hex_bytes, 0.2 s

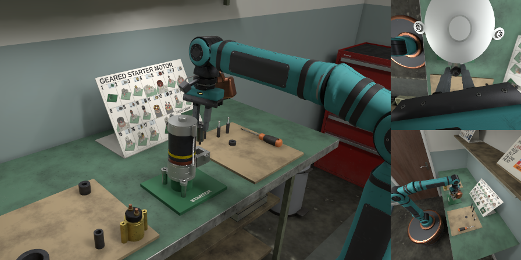R 33 455 972, -4 100 -7, -88 0 48, 23. Base. Camera 654, 2 44 90, 100 -4 0

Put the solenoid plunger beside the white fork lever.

80980C8518017EB83DE48800800800
